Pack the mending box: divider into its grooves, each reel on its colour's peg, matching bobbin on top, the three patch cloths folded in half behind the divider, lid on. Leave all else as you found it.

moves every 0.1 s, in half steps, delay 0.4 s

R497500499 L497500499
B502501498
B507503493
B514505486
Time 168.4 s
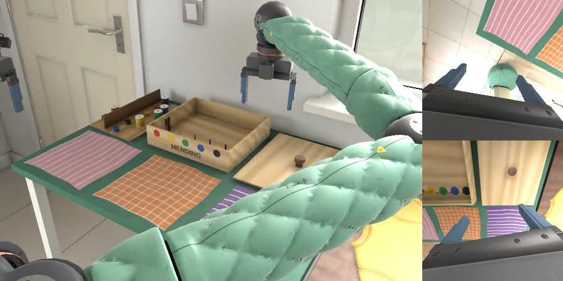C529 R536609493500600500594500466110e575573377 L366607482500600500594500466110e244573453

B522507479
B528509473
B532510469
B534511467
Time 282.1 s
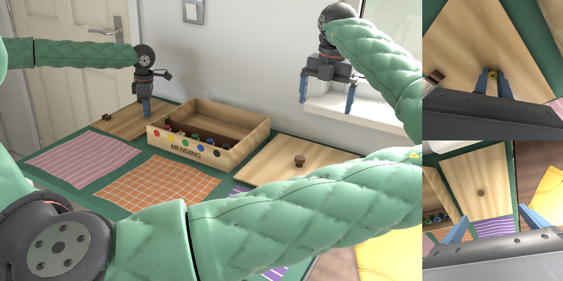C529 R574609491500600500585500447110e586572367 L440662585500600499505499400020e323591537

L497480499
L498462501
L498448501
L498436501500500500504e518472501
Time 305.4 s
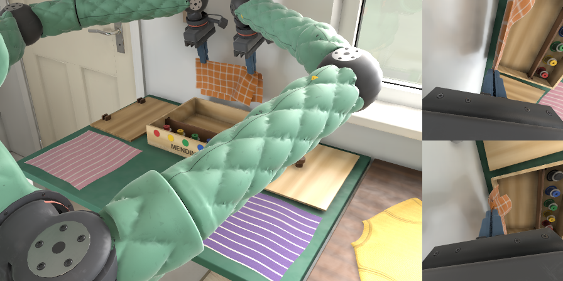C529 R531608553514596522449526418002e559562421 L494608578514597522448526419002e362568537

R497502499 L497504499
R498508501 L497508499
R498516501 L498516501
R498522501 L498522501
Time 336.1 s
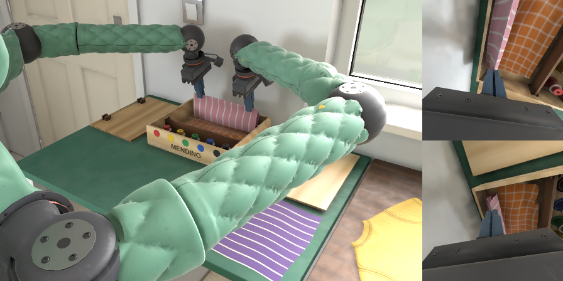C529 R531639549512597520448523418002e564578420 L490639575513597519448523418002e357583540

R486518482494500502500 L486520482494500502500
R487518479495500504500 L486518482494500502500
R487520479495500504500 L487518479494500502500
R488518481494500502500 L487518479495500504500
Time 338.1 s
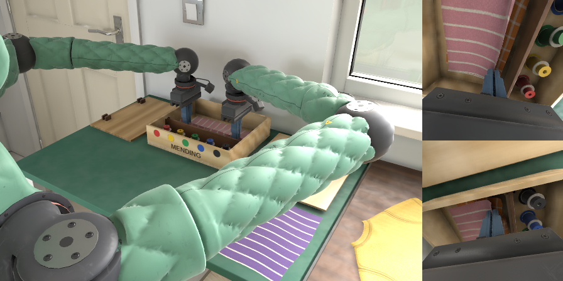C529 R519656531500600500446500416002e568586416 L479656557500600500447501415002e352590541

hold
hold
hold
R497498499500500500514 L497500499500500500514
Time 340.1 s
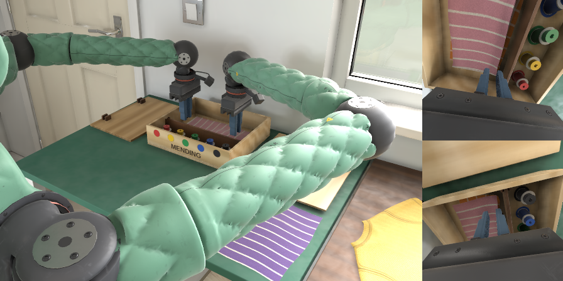C529 R519650530500600500447500416016e568584416 L478650556500600500447500415016e352588541

R498456501 L497456499
R498466501 L497468499
R497480499 L497480499
R496492500
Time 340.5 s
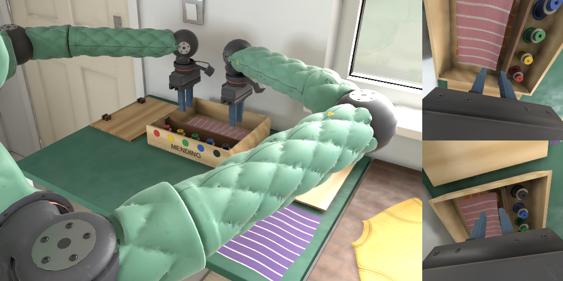C529 R519641530500600500447500415028e567580415 L478641556500600500447500415028e352584540

R497496499500500500503 L498498501499500498503
hold
hold
hold
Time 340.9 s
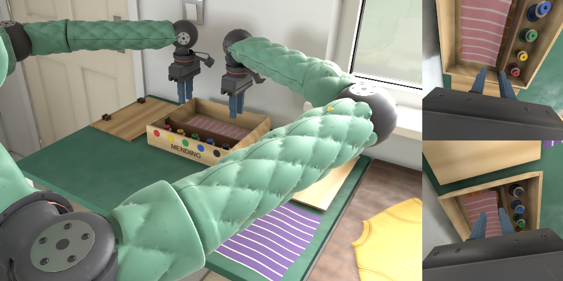C529 R519635530500600499447500416028e567577415 L478634556500600500447500415028e352581540

hold
R499500492 L500500489
R503502481 L504502479e526494500
R511504463 L510504461
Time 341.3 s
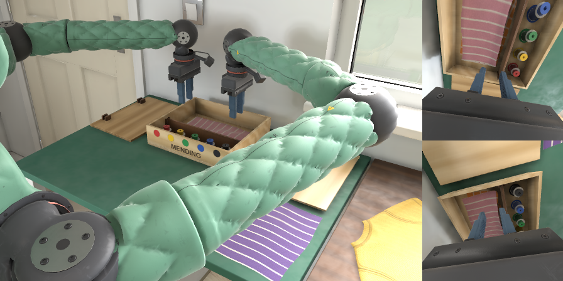C529 R519634530500600499447500416031e567576415 L478634557500600500447500415031e351581540

R517506447 L515504448
R520508433e537506439 L520508433
R524508423 L524508423
R523506421 L523508421
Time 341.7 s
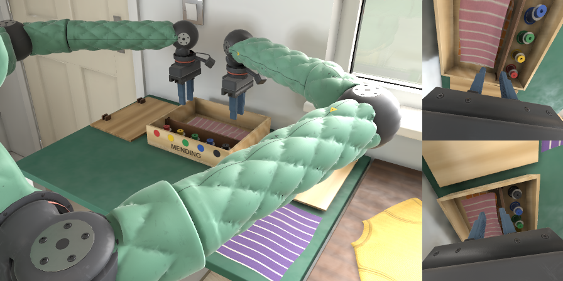C529 R520635528500600499447500415031e568576414 L479635554500600500447500415031e352581540

R522508419500502500500 L523508421500500500500
R523506421 L525508420e551498498
R525508420500500500500 L525508420e555494496
R524508418 L525508420
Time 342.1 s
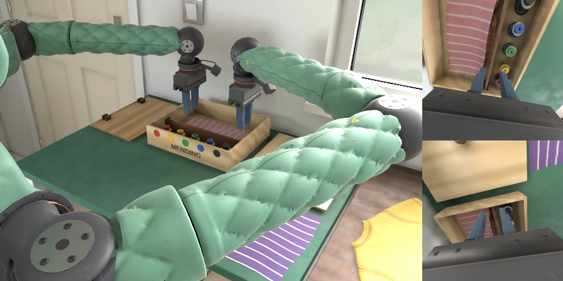C529 R525637513500600500447500415031e575576402 L484636539500600500447500415031e355580540

R523508421 L523510421
R524506423 L523508421
R525508420498500501503e524516416 L524508418500500500503
R523508421e521514415 L523508421
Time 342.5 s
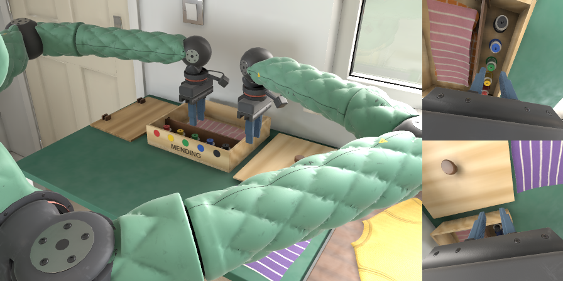C529 R530638496500600501446501416031e582578385 L490638522500600500447500415031e362579539

R523508421e518518414 L525510420
R524508418e516520409 L524510418
R525508420e512522410 L525508420
R525508420e509518407 L525508420
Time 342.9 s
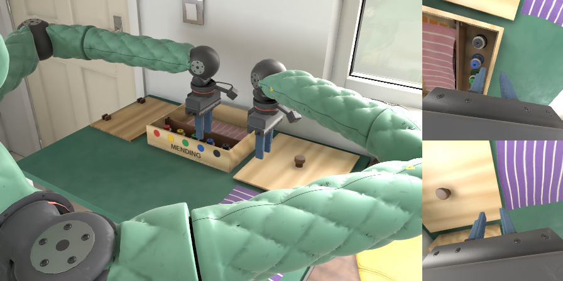C529 R536640480500600500446500416033e587580369 L495640506500600501447501415031e370579538

R523508421 L523508421e573500482
R522508419 L524508418e575502482
R525506420 L525506420e578500478
R525508420 L524510418
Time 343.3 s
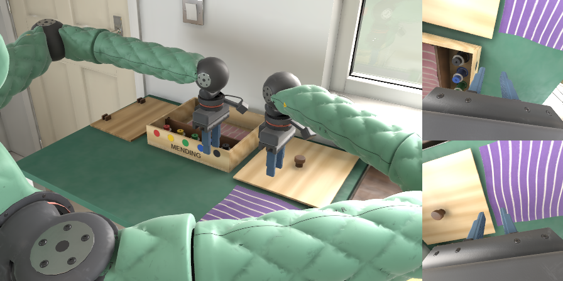C529 R541642463500600500446500416034e590582351 L501642489500600501447500415034e381579537

R522510423500500500503 L522510423500500500503
R517516428 L518516425
R510524437 L512524436
R501532452 L503534451
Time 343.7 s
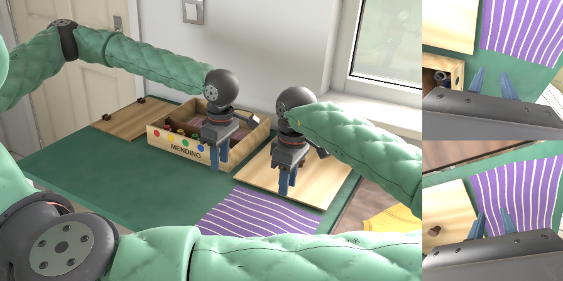C529 R547644446500600500446500416034e590585332 L506644472500600501447500415034e393578533

R495538463 L496538465e537522489
R489540474 L490540476e530520489
R488536481 L488538481
R489538483 L489538483
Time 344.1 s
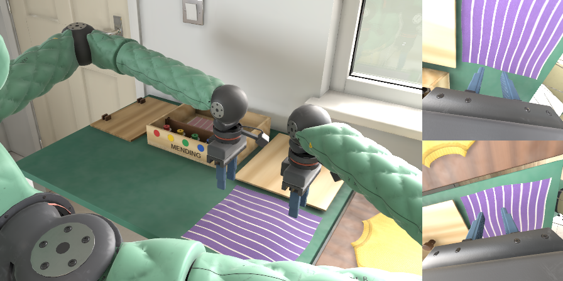C529 R550648431500600501446500416037e589590314 L510648457500600501447500415037e404580529

R489536485 L489536485
R489530489 L491530489
R493520494 L493522494
R497510497
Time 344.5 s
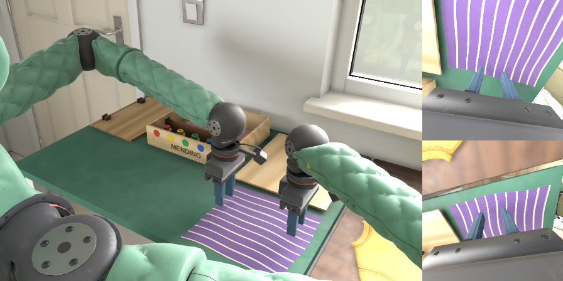C529 R549656426500600500446500416037e588593309 L509656452500600501447500415037e408583529

R497502499
L497500499
hold
hold
